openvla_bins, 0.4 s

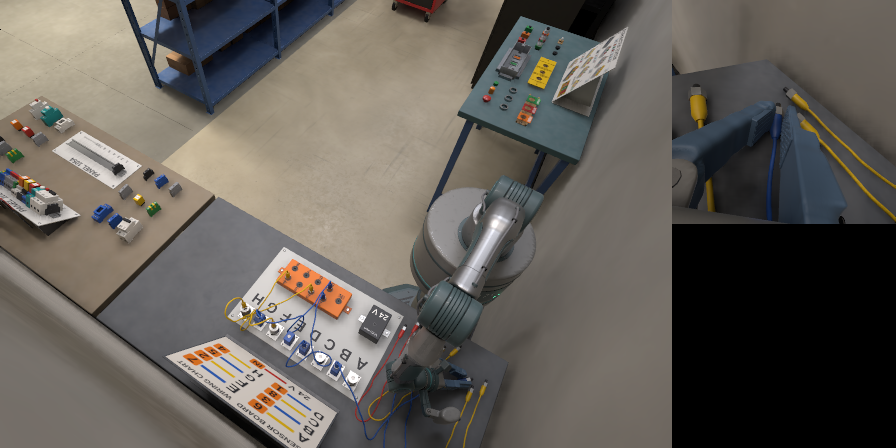R 398 489 1182, 88 23 41, 7 80 -59, 12. Base. Camera 1254, 5 -55 -84

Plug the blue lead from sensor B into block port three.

129 114 108 128 128 128 1 128 128 128
